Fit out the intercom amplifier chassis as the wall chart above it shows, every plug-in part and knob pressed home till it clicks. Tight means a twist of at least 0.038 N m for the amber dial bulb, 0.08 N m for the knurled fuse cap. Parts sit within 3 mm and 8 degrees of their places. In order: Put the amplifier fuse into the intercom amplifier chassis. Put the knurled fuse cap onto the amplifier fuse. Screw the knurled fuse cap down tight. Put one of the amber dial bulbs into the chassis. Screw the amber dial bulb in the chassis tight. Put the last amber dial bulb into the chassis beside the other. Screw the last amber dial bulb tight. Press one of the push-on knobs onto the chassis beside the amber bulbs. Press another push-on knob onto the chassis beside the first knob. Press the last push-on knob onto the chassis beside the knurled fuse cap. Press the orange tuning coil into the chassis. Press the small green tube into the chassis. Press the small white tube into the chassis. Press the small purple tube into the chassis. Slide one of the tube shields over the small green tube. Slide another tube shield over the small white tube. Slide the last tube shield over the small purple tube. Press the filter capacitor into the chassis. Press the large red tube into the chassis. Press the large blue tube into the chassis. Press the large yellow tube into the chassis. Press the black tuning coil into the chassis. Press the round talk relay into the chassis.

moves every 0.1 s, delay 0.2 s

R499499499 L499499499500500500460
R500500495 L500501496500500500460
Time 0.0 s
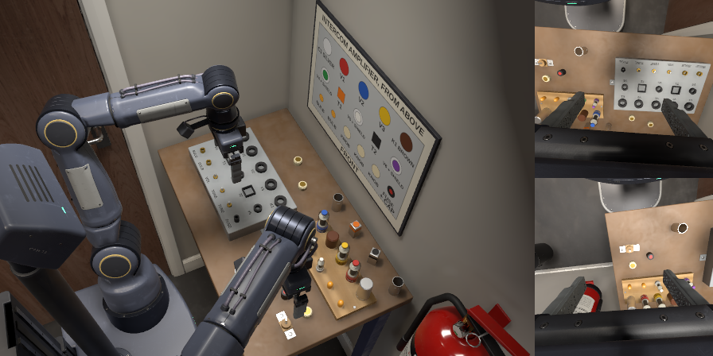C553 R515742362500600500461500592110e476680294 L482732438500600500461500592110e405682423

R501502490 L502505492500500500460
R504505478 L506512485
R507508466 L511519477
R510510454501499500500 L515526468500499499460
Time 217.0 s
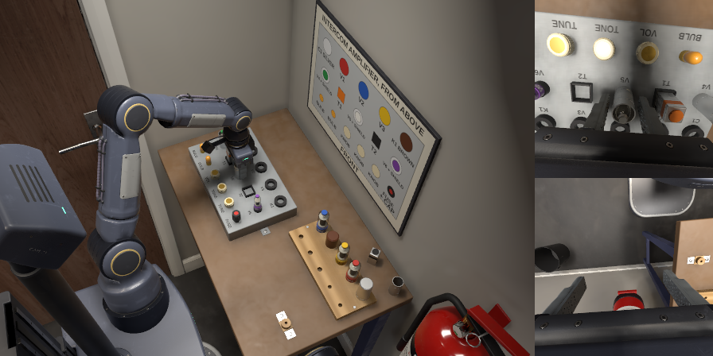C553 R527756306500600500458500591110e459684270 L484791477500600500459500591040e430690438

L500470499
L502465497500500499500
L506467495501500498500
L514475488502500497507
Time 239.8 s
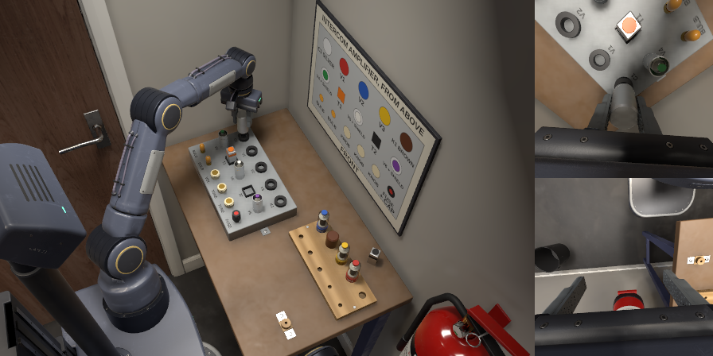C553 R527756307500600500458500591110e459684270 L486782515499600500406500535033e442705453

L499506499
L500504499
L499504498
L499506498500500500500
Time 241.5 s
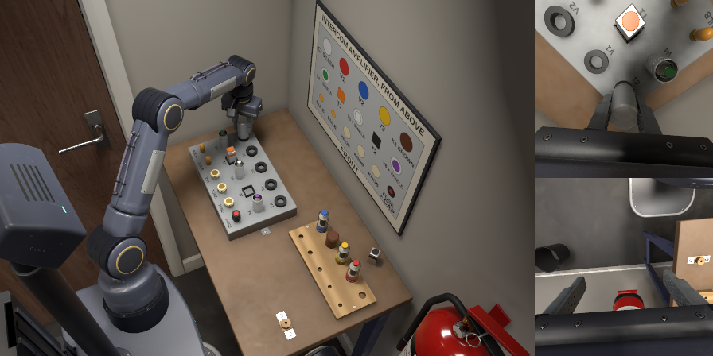C553 R527756307500600500458500591110e459684270 L486787515500600501406500535033e443705453

L499498499500500500500
hold
hold
hold
L499499499
hold
hold
hold
L499499499500500500512
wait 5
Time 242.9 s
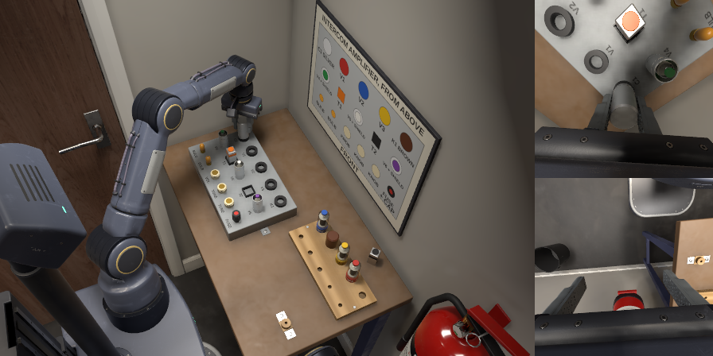C553 R527756307500600500458500591110e459684270 L486787515500600501406500535044e443705453

L500498499
L500492499
L499484499
L499474499
L500468498
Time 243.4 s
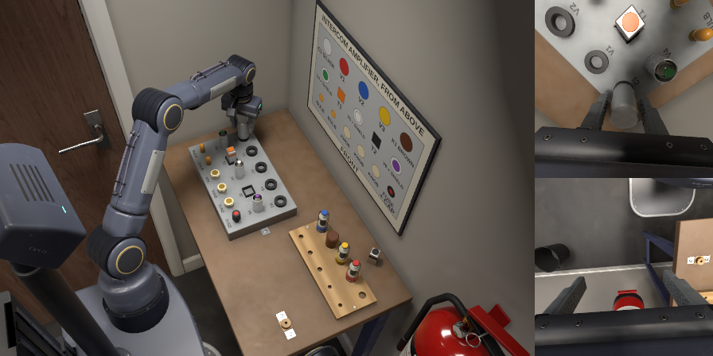C553 R527756307500600500458500591110e459684270 L486785515500600501406500535045e442705453

L503470493
L507478486
L515484474
L522490463
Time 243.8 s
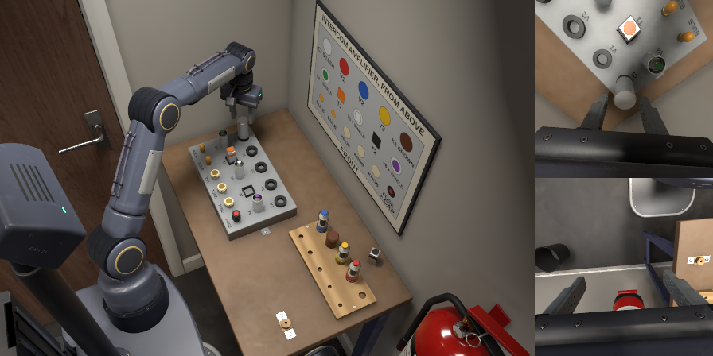C553 R527756307500600500458500591110e459684270 L487774513500600501406500535045e442701450

L527495455
L530498453
L530500453
L529501452
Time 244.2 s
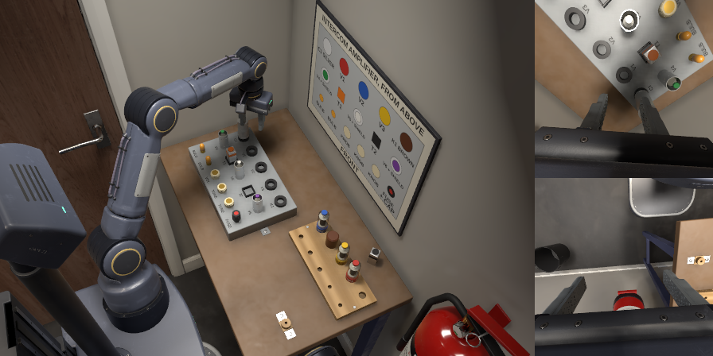C553 R527756307500600500458500591110e459684270 L495770500500600501406499535045e442697444

L529502452
L530503452
L530503452
L529503452
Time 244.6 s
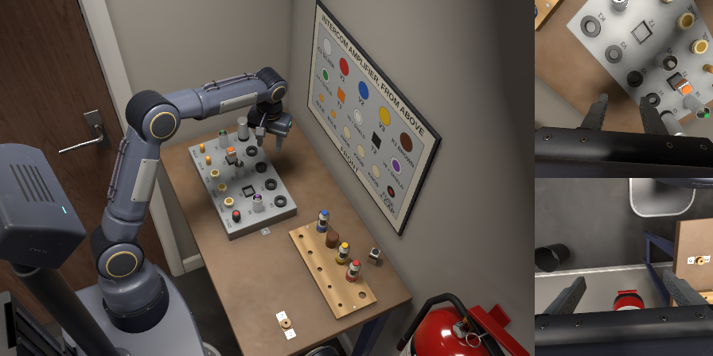C553 R527756306500600500458500591110e459684270 L509771478500600501406499535045e446693436

L530502451
L530503452
L530502453
L530503452
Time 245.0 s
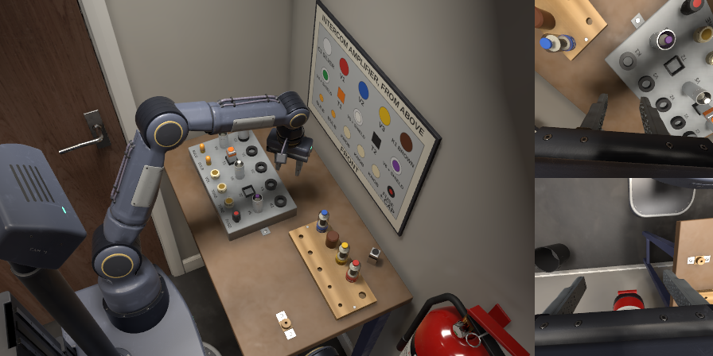C553 R527756306500600500458500591110e459684270 L522773458499600501406499535045e453693430

L529502452
L528503453
L529503453499500499500
L529503453
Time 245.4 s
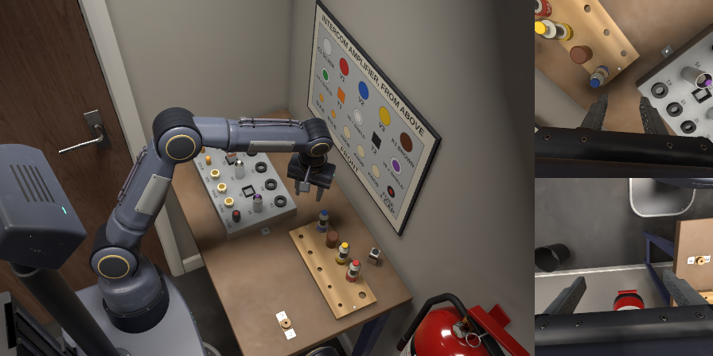C553 R527756306500600500458500591110e459684270 L535774438499600501406499535045e462696423

L530502453
L529503454
L528504455
L526504458
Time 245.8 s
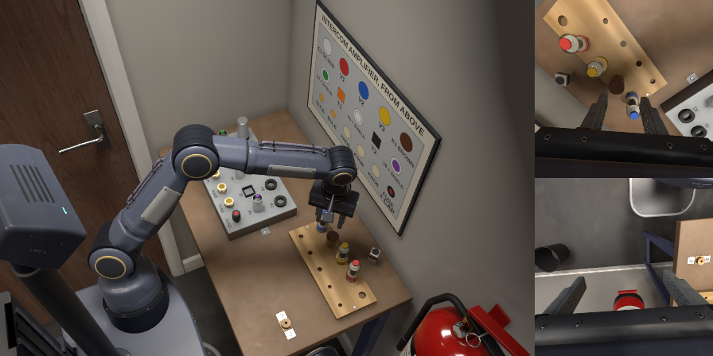C553 R527756306500600500458500591110e459684270 L548775418500600500406500535045e472701414

L521505465
L516506472
L509506485
L504505493
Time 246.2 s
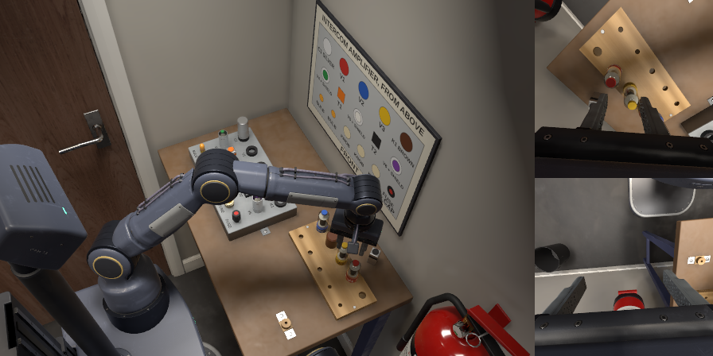C553 R527756306500600500458500591110e459684270 L558778402500600501406500535045e481708405

L500503499
hold
hold
hold
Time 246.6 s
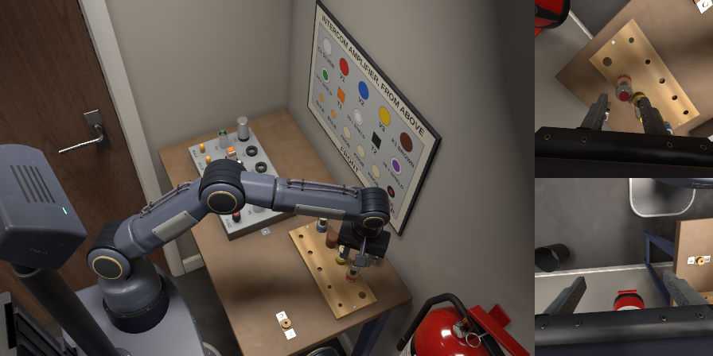C553 R527756306500600500458500591110e459684270 L560780399500600500406500535045e482709404

hold
hold
L498499502
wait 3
L499504500
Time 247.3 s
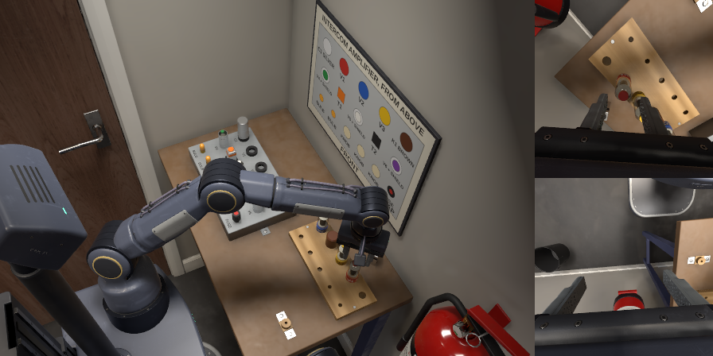C553 R527756306500600500458500591110e459684270 L560780399500600500406500535045e482709404

L499510500
L499519500
L499526500
L499529500
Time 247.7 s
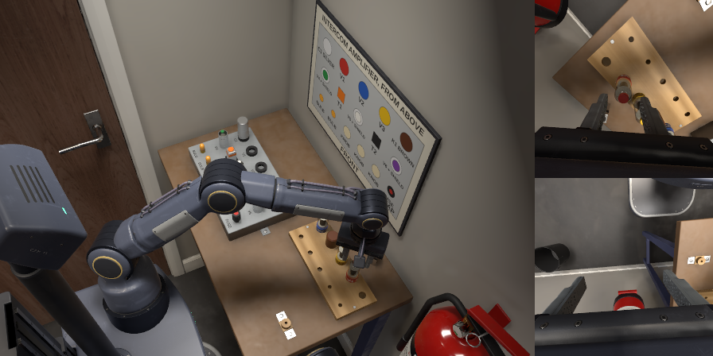C553 R527756306500600500458500591110e459684270 L560784399500600500406500535045e483710404

L499525500
L499518501
L499511501
hold
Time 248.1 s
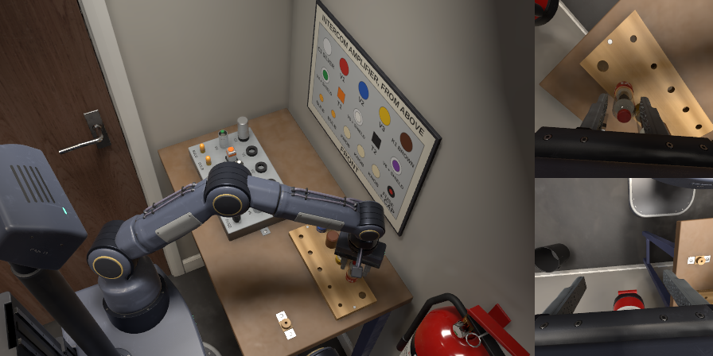C553 R527756306500600500458500591110e459684270 L560795399500600500406500535045e485713404

hold
L499499500
L498499500500500500460
L498499500500500500460
L499499500500500500460
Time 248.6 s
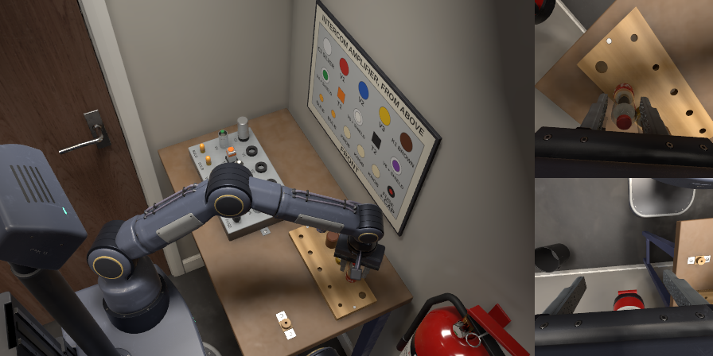C553 R527756306500600500458500591110e459684270 L560796399500600500406500535045e485713404

L499499500500500500462
hold
hold
L499496501
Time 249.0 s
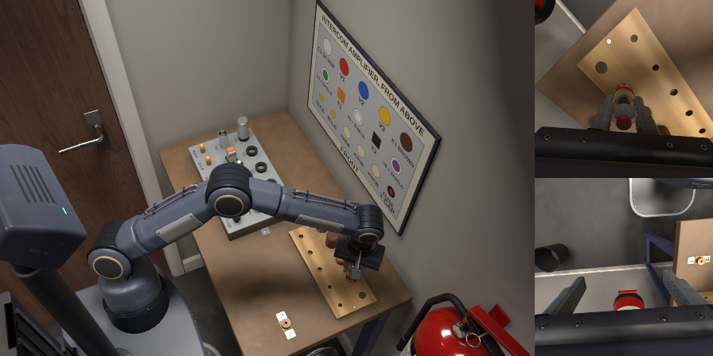C553 R527756306500600500458500591110e459684270 L560796399500600501406500535028e485713404

L499491501
L499480501
L498467500
L498455501
L498447502
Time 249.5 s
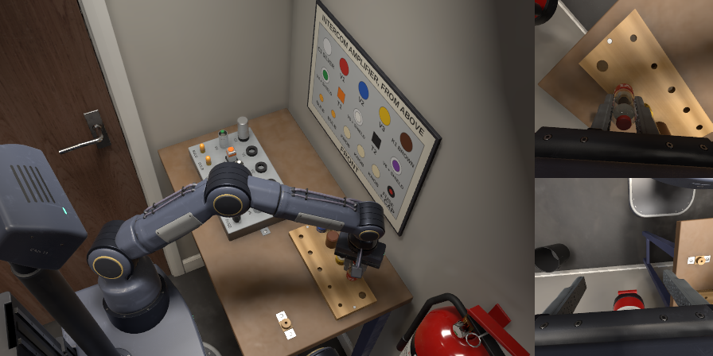C553 R527756306500600500458500591110e459684270 L560791399500600500406500535028e484711404

L497444504
L495443506
L493448509
L491455511
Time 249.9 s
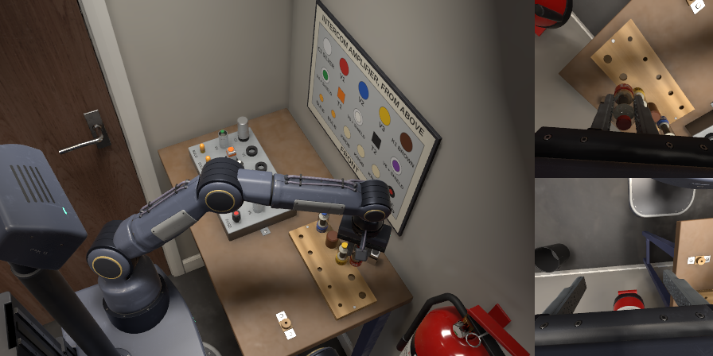C553 R527756306500600500458500591110e459684270 L559769400500600500406500535028e481707404

L488465515
L486477519
L482490526
L477502534
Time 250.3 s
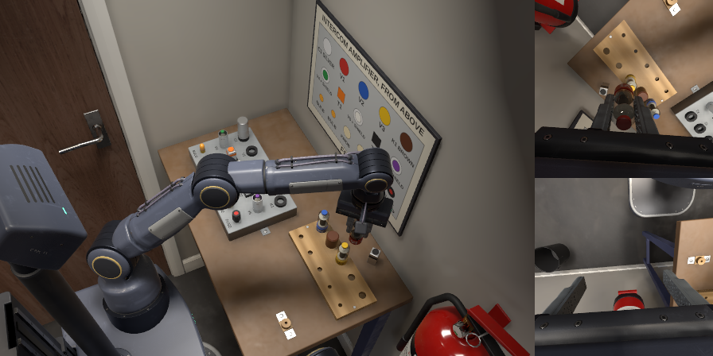C553 R527756306500600500458500591110e459684270 L556751405500600500406500535028e477704406

L472508541e472482527
L469511545
L468512546
L467512546
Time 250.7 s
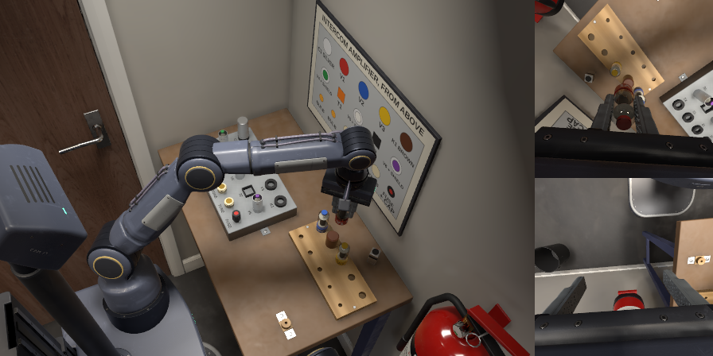C553 R527756306500600501458500591110e459684270 L546752420500600500406500535028e466697416

L468512546
L469512545
L468512547
L468511545
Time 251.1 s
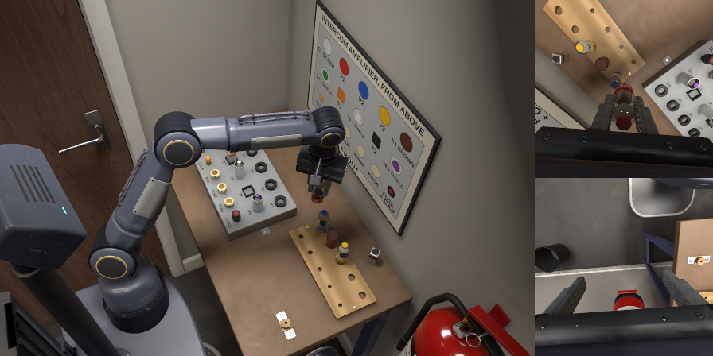C553 R527756306500600501458500591110e459684270 L533758439500600500406500535028e456692424

L468511546
L468512546
L468512546
L469512545
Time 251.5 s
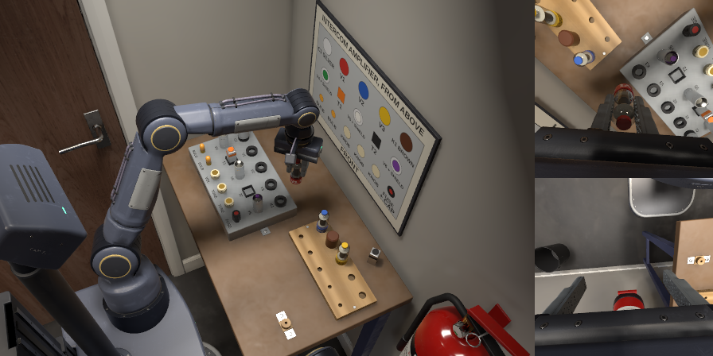C553 R527756306500600500458500591110e459684270 L521763459500600500406500535028e448691431

L468512546
L468513546
L469512545
L469513544
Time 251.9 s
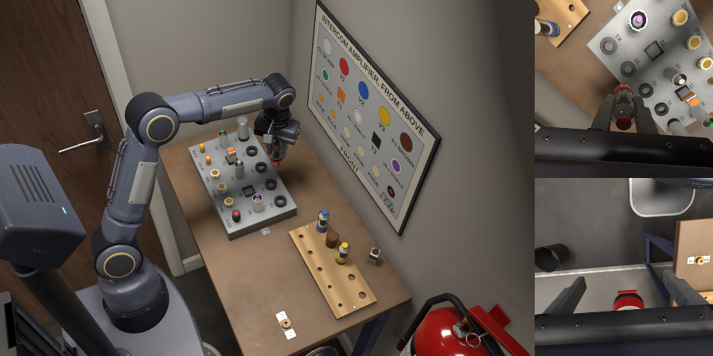C553 R527756306500600500458500591110e459684270 L508769478500600500406500535028e443693437

L473512539
L477512532
L484510522
L490509513
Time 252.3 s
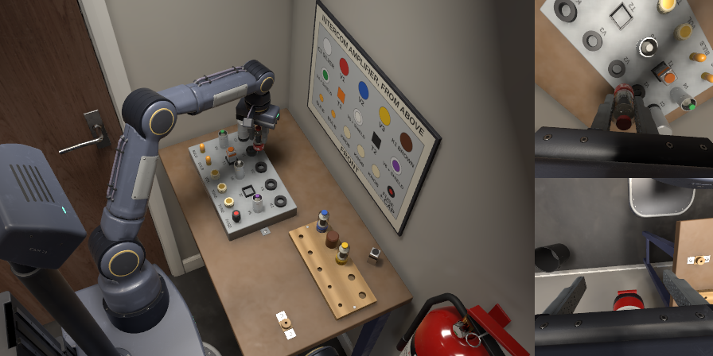C553 R527756307500600500458500591110e459684270 L496774495500600500406500535028e441696443

L496505505
hold
hold
hold
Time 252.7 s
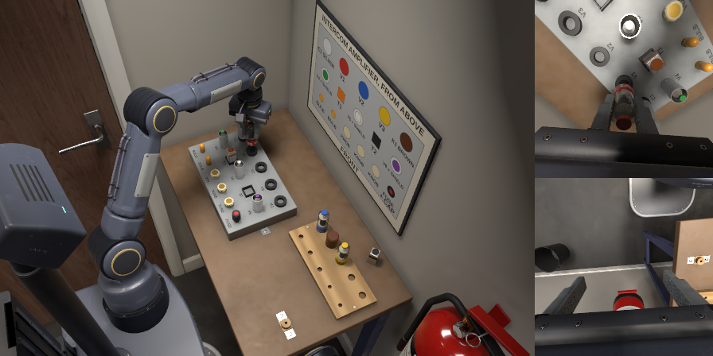C553 R527756307500600500458500591110e459684270 L493778500500600500406500535028e442698445

hold
hold
L500499498
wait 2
L499499499
hold
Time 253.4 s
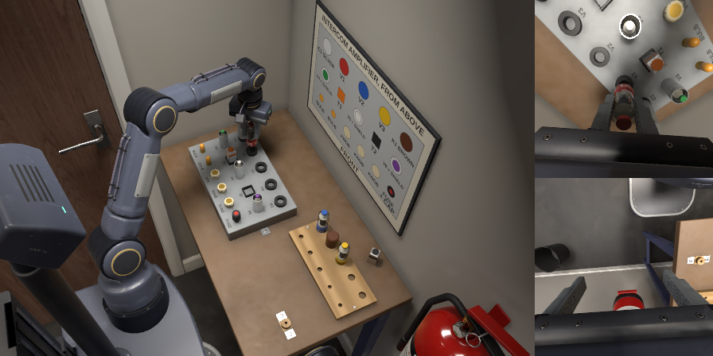C553 R527756307500600500458500591110e459684270 L493778500500600500406500535028e442697445

L499500499
L499505499
L498510499
L498513500
L499513500
L499510499
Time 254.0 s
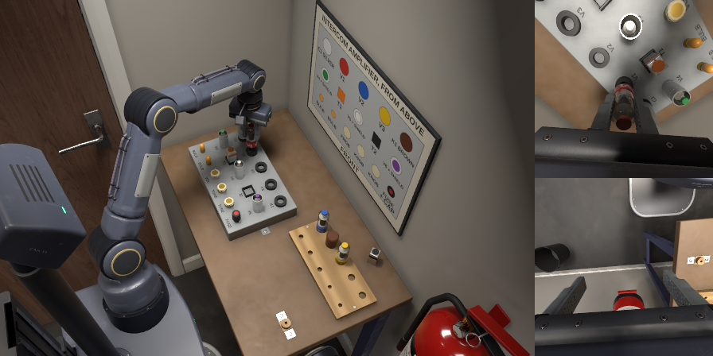C553 R527756307500600500458500591110e459684270 L493781500500600500406500535028e442698445

L499506499
L499504500
L499505499
L499506499
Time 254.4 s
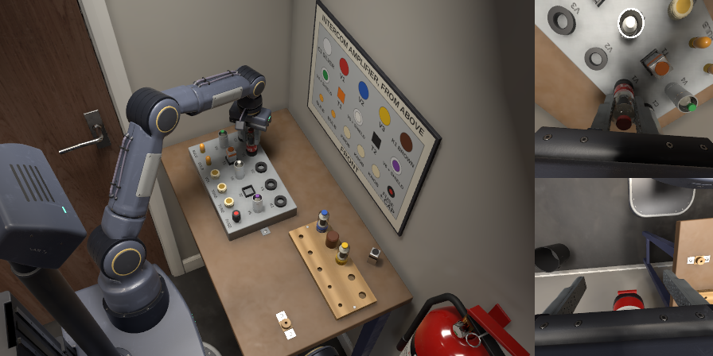C553 R527756306500600500458500591110e459684270 L493784500500600500406500535028e443699446

L499507499
L499509499
L499510499
L499512499
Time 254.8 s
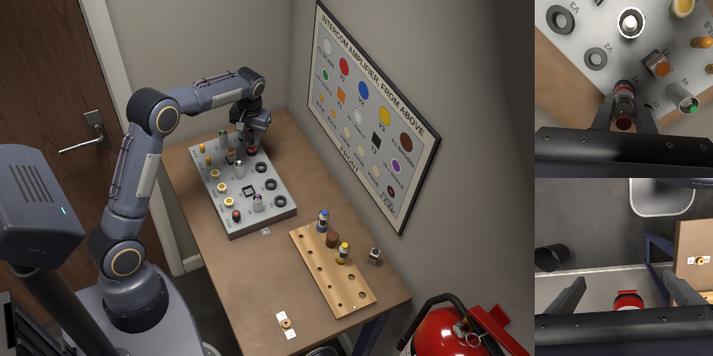C553 R527756306500600500458500591110e459684270 L493785500500600501406500535028e443699446

L499513499
hold
hold
L499504499
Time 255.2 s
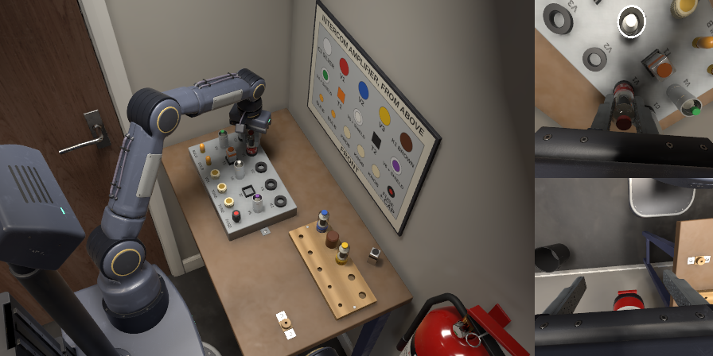C553 R527756306500600500458500591110e459684270 L493786500500600501406500535028e443699446

L499499499
L499498499
hold
hold
hold
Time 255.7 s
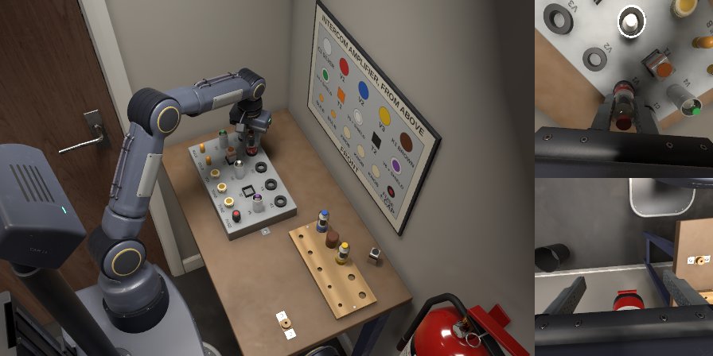C553 R527756307500600500459500591110e459684270 L493786500500600500406500535028e443699446

L499498499500500500514
hold
hold
hold
L499498499
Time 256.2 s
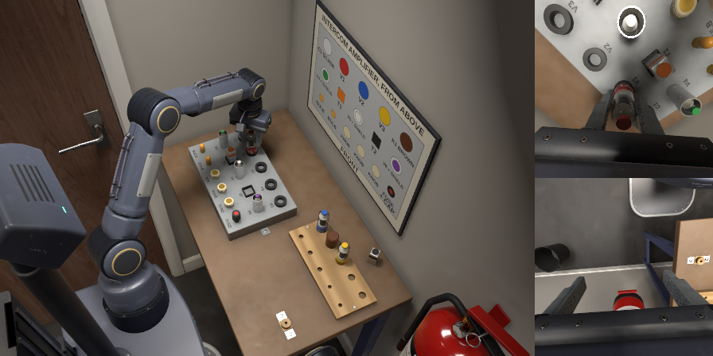C553 R527756306500600500458500591110e459684270 L493786500500600500406500535042e443699446

L499493499
L499486500
L499474500
L500466499
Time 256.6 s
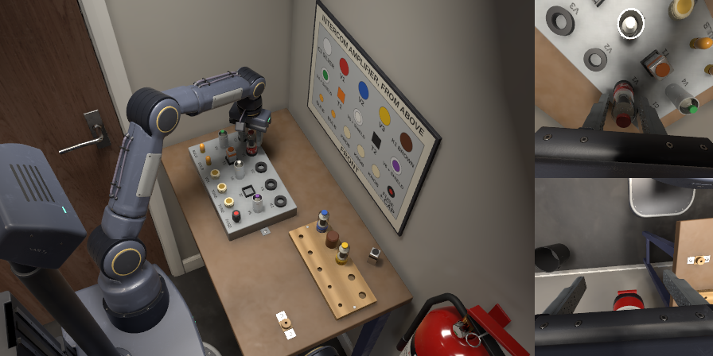C553 R527756307500600500458500591110e459684270 L493783500500600500406500535042e442698446

L502466496
L506473491500500500503
L515483479
L525491467
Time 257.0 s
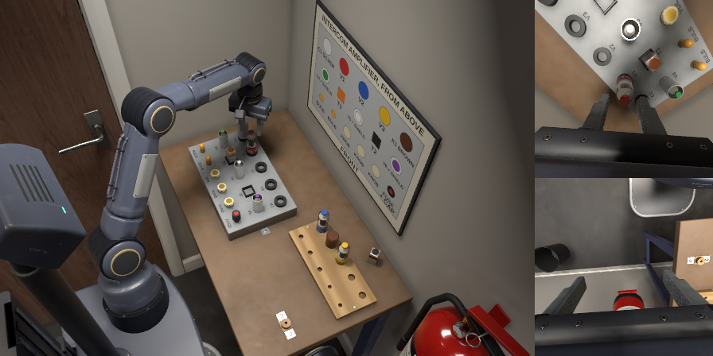C553 R527756306500600500458500591110e459684270 L494771499500600500406500535042e441696443

L532498458
L535502455
L535504454
L535506454
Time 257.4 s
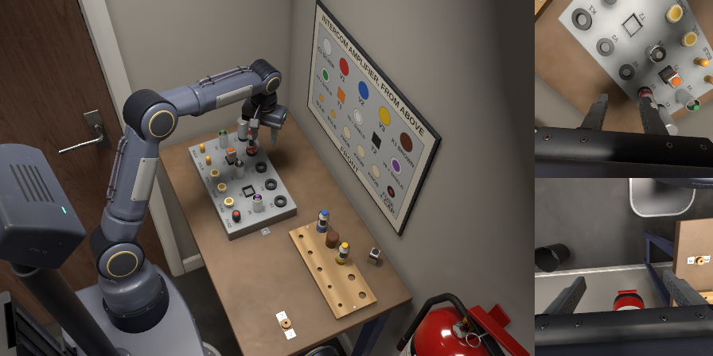C553 R527756306500600500458500591110e459684270 L506769483500600501406500535045e444694438

L535507454
L535507455
L536508453
L536508454
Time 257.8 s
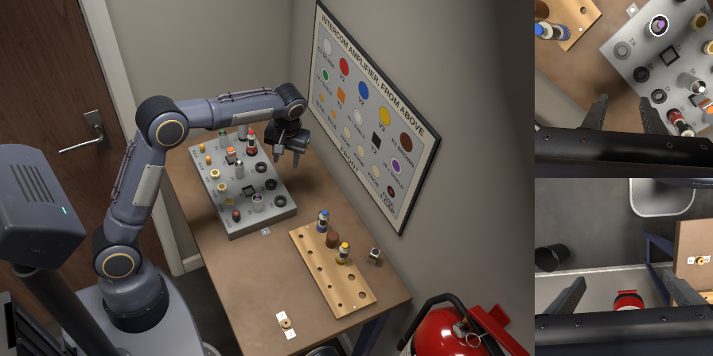C553 R527756306500600500458500591110e459684270 L521772464500600501406499535045e452694432

L534508455
L533509457
L527509464
L521508473
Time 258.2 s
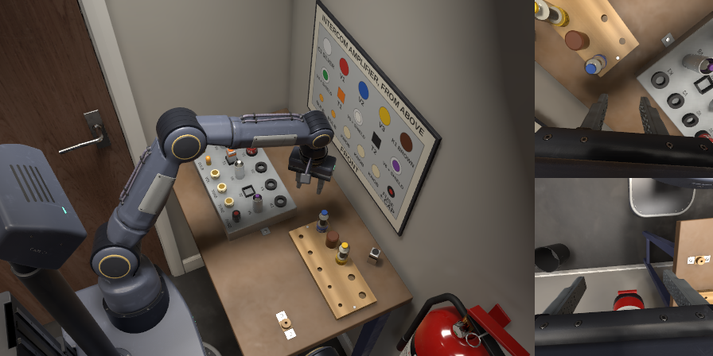C553 R527756306500600500458500591110e459684270 L536776445500600501406499535045e463698426

L513507483
L505507491
L501504497
hold
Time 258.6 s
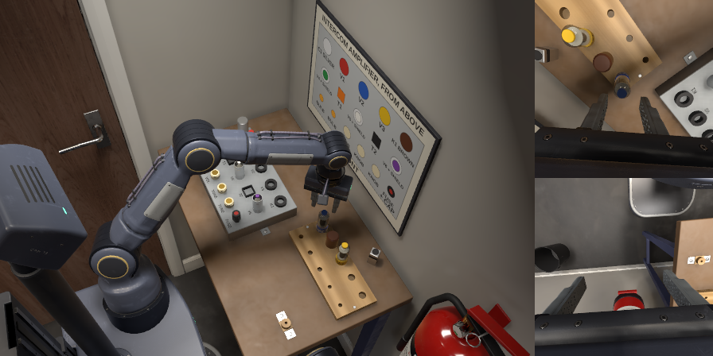C553 R527756306500600500458500591110e459684270 L543779437500600501406499535045e468700422

hold
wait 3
L498500501
hold
hold
